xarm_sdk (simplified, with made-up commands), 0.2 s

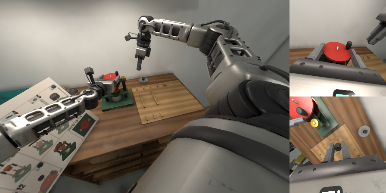R 511 -408 221, 16 13 -98, 63 -78 0, 22. L 564 -244 199, 64 -75 -17, -76 -65 0, 81. Base. Head -44 44. Camera 99 -57 501, 52 -50 -69, -70 -72 0
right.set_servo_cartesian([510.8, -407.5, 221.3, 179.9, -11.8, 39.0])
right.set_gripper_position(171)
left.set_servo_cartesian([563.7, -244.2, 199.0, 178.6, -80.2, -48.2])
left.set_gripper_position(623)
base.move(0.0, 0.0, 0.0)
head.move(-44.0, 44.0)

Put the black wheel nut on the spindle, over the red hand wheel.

right.set_servo_cartesian([526.5, -364.5, 240.3, 179.9, -12.3, 48.0])
right.set_gripper_position(0)
left.set_servo_cartesian([563.7, -244.1, 199.2, 178.7, -80.2, -48.3])
left.set_gripper_position(466)
